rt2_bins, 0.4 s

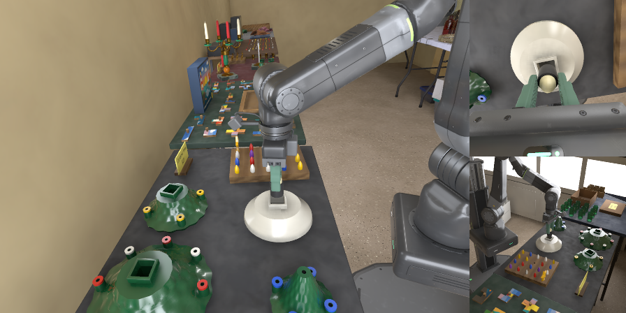R 453 164 112, 0 0 -100, 22 -98 0, 31. Base. Camera 300 649 478, 40 -77 -50, -90 -42 -9

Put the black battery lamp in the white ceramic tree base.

0 127 129 120 130 128 128 254 128 128 128
